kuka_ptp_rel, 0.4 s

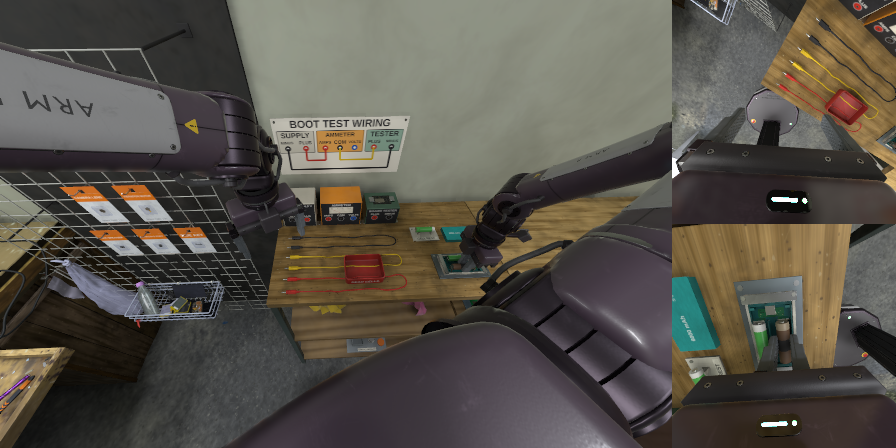R joints 0 122 -58 112 -28 13 40, 232 -558 30, 0 0 -100, -88 47 0, 17. L joints 146 -12 -133 95 -27 50 -156, 437 -79 237, 0 0 -100, 0 -100 0, 110. Torso joints 767. Base. Camera 122 -44 616, 57 -34 -75, -51 -86 0

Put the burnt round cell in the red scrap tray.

R: PTP_REL {A1 2.47, A2 5.62, A3 4.06, A4 5.94, A5 -3.62, A6 1.76, A7 4.13}
R: GRIP(0.0)
L: PTP_REL {A1 -0.18, A2 -0.06, A3 -0.10, A4 -0.06, A5 0.04, A6 -0.12, A7 -0.03}
SET_torso({t1 1.1})
